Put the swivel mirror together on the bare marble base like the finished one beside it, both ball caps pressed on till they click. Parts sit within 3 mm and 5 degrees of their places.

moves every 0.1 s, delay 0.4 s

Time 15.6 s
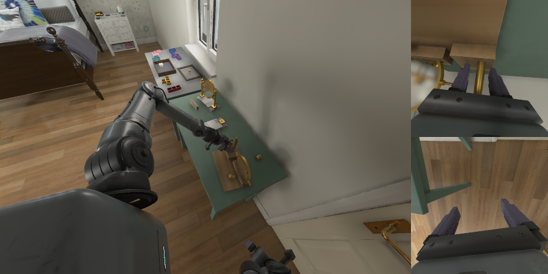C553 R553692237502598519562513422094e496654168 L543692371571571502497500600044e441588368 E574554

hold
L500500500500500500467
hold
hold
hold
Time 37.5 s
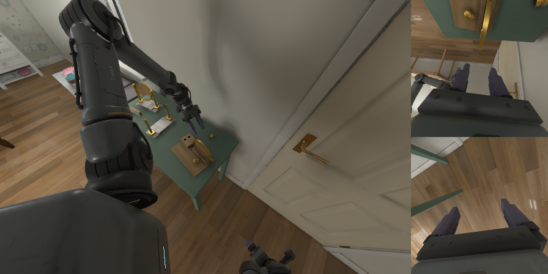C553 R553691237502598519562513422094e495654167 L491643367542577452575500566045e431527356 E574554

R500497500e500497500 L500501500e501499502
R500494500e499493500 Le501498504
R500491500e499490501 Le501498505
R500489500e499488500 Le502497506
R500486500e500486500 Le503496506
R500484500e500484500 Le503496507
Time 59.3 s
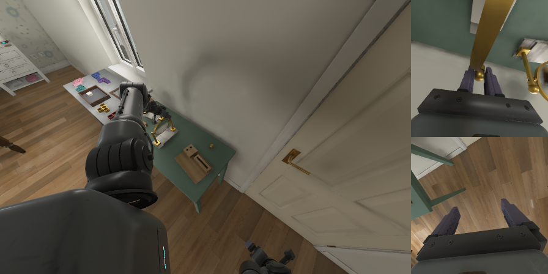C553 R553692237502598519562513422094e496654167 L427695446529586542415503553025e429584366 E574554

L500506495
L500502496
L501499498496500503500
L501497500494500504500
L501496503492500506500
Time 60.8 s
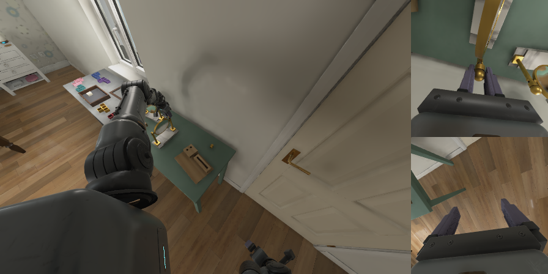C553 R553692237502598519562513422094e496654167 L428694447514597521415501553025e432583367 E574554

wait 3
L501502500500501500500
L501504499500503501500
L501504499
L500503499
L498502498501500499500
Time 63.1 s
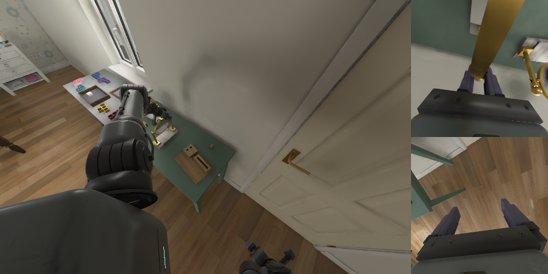C553 R553692237502598519562513422094e496654167 L427697446530585544417501555025e429586365 E574554

L501520490
L501519489
L501513491
L500506494
L501501497
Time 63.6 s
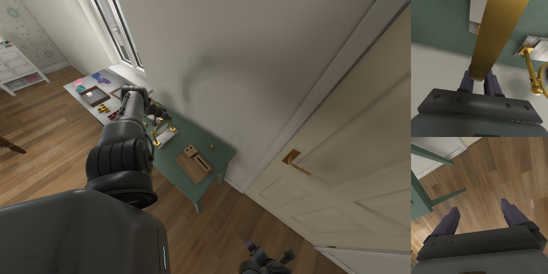C553 R553692238502598519562513422094e496654167 L427698446531583546417500555025e429588365 E574554

L501496499
L501496501
L501498502
L501501501
L501503499
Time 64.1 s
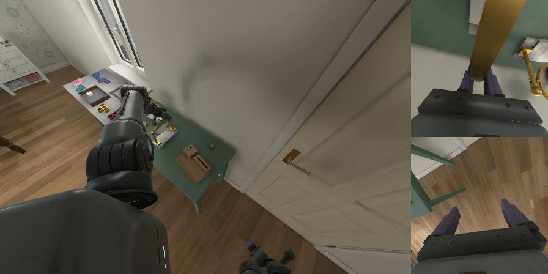C553 R553692237502598519562513422094e496654167 L427698446530584544417500555025e429587365 E574554

hold
hold
hold
L500502499500500500511
hold
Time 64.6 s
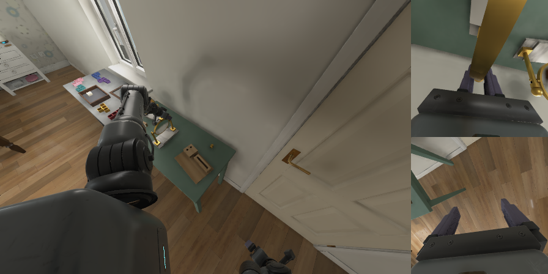C553 R553691237502598519562513422094e496654167 L427698446530585543417501555025e429587365 E574554

hold
hold
hold
hold
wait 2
L496484491500501501500
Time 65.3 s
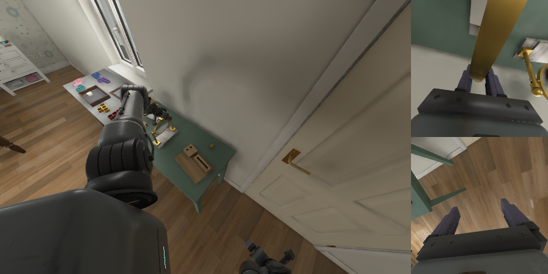C553 R553692237502598519562513422094e496654167 L427698446530585544417501555036e429587365 E574554

L495470482501504502504
L509474482504514508500
L529488480505524514507
L541496480506530516500
L542497482507531517503e499478499
L541498482507531517500
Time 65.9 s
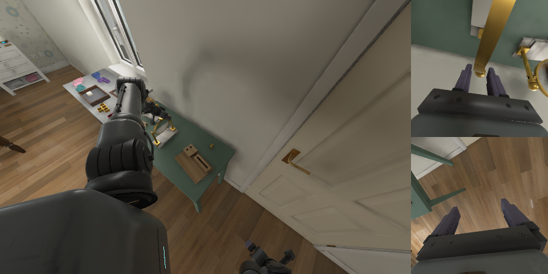C553 R553692237502598519562513422094e496654168 L426694443529585544417500556036e429576367 E574554

L541499483506531516503
L540501483506532516500
L540502483506532516500
L539506483505531515500
L538510484505532515503
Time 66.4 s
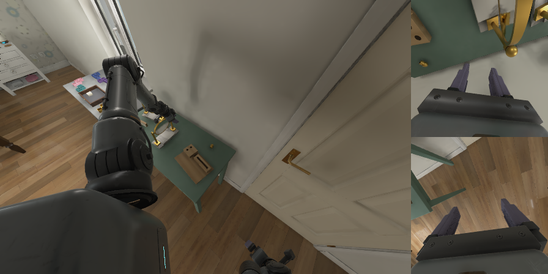C553 R553692237502598519562513422094e496654167 L446688431526588540462471588046e429560367 E574554

L536514484505532515500
L535518485505532514500
L533522486504532513500
L532525486504532513500
L532527486504533513500
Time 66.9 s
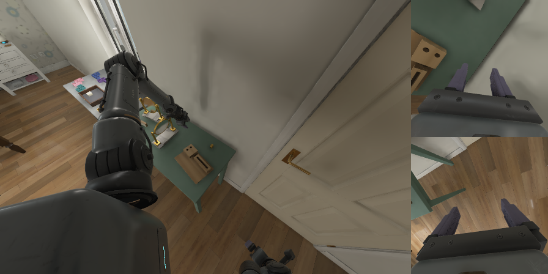C553 R553692237502598519562513422094e496654167 L468691422522591535529460587052e432561367 E574554

L532528486504533513500
L533527487504533513500
L533527486504533512500
L532527486503533512500
L531528486502534512500
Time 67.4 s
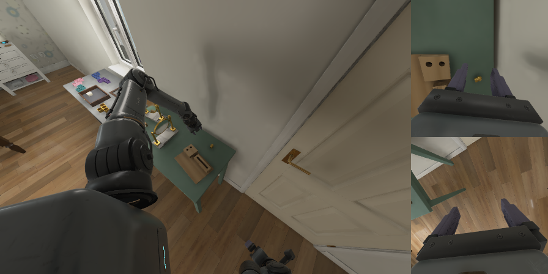C553 R553692237502598519562513422094e496654167 L486703414518594530582469548052e435578368 E574554

L532528486502534511500
L530525487502531510500
L519515492502519506500
L506505498501507502500
hold
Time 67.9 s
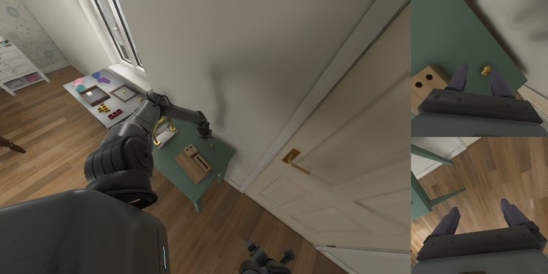C553 R553692237502598519562513422094e496654167 L504719406513596525599490486052e447599365 E574554

hold
L501513504500501500500
L501526507500502500500
L502528506
L502522506
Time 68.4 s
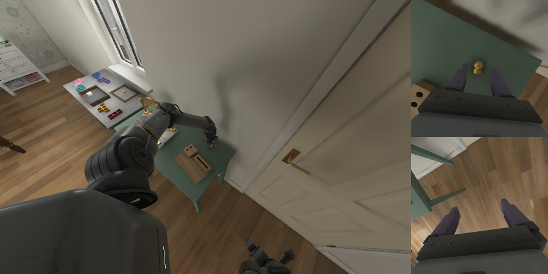C553 R553692237502598519562513422094e496654167 L512726403511597523590500457052e456607362 E574554

L502512504
L501504501
hold
L499500500500500500460
L500499500500500500460
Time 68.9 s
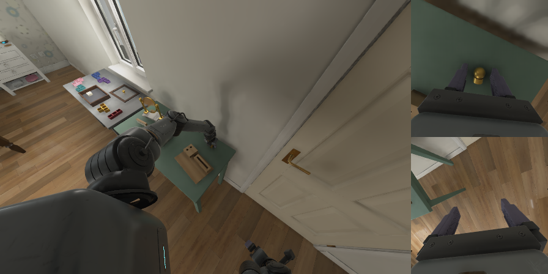C553 R553692237502598519562513422094e496654167 L513737405511597523590500455052e464616356 E574554

L500500500500500500460
hold
L500500500500500500460
L500500500500500500469
hold
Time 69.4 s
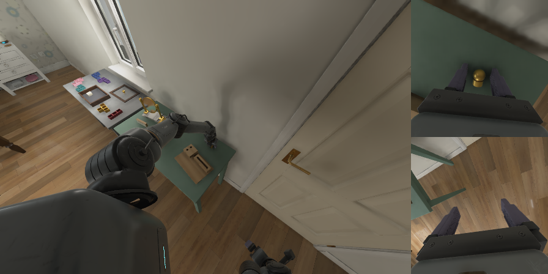C553 R553692237502598519562513422094e496654168 L513738406512597523590500455052e465617355 E574554

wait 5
L497483499500502500500
L491467497500505501500
L475471493499514502500
L461485483497524503500
L454492477497528503500
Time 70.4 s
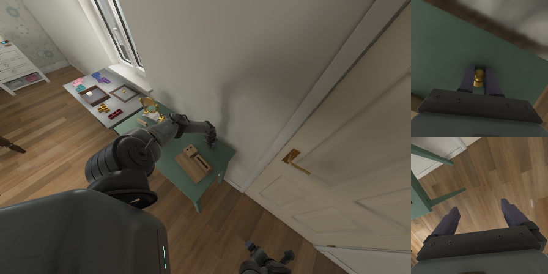C553 R553692237502598519562513422094e496654168 L513738406512597523590500455025e465617355 E574554

L453492479498528503500
L454491481498528503500
L454493480498529502500
L454496480498529501500
L453498480499528500500
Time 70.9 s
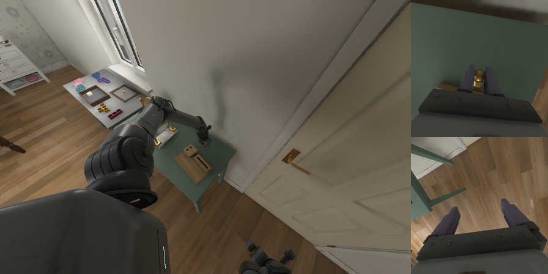C553 R553692237502598519562513422094e496654168 L498726399514598517571502429025e446600365 E574554

L453501480499528499500
L454504480499529499500
L454508480499529499500
L455511480500528499500
L455512480500528498500
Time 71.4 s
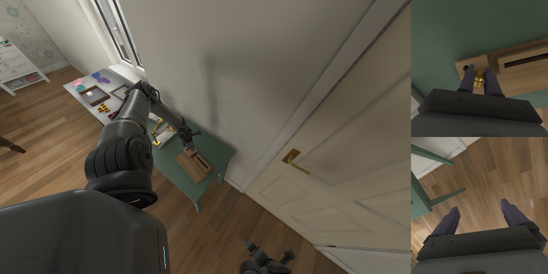C553 R553692237502598519562513422094e496654168 L472723388517598506523502403025e435585367 E574554

L455512481500528497500
L455512481500528496500
L457514481500527496500
L468519486500519497500
L482522492500511498527
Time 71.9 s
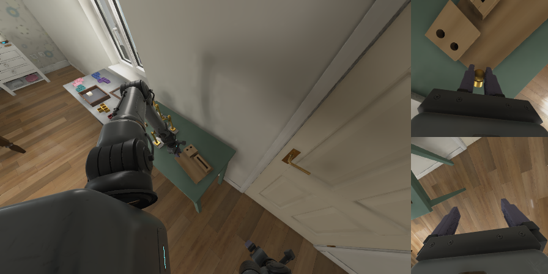C553 R553692237502598519562513422094e496654168 L447728377519598494469501405025e431584366 E574554

L493514496500505499500
hold
hold
hold
hold
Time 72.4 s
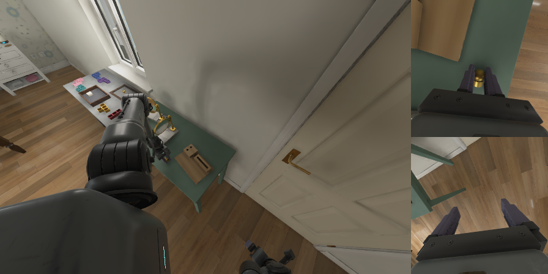C553 R553692237502598519562513422094e496654168 L427737369522597486434504425025e428596362 E574554

hold
L500500501
hold
hold
hold
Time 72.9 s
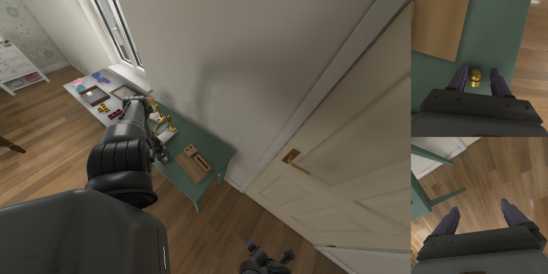C553 R553692237502598519562513422094e496654168 L427738368522597485433504426052e428597362 E574554

hold
hold
hold
hold
hold
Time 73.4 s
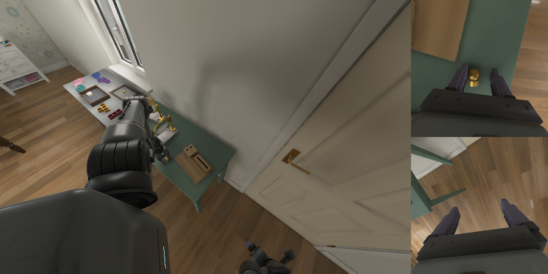C553 R553692237502598519562513422094e496654168 L427738369522597485433504426052e428597362 E574554

hold
hold
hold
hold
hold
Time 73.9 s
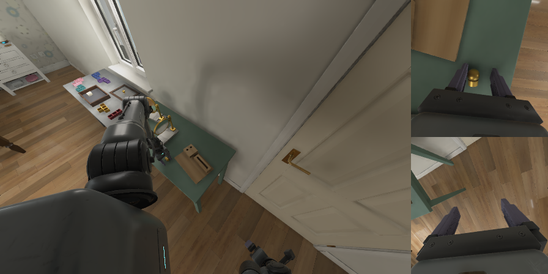C553 R553692237502598519562513422094e496654168 L427738369522597485433504426052e428597362 E574554

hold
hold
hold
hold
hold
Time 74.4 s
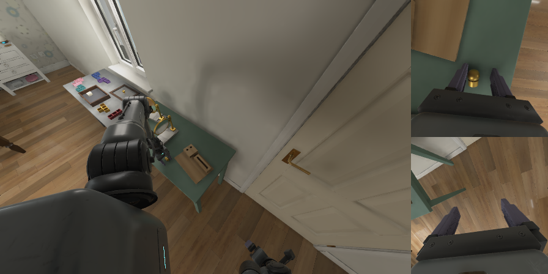C553 R553692237502598519562513422094e496654168 L427738369522597485433504426052e428597362 E574554

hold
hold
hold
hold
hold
